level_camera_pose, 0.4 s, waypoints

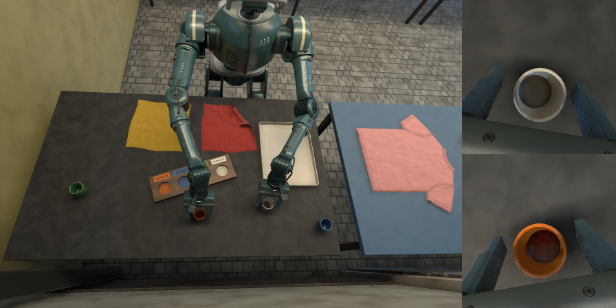R -46 957 162, 1 87 -49, -100 0 -2, 75. L 230 955 207, -7 87 -50, -99 -1 12, 73. Base. Camera 1796, 7 91 41, 100 -8 0
R489739290501587451400500498075 L557739302493587450401499512073 B500500500

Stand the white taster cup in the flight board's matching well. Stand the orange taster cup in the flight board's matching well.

R489740290500587450400500498069 L557740302493587451401499512070
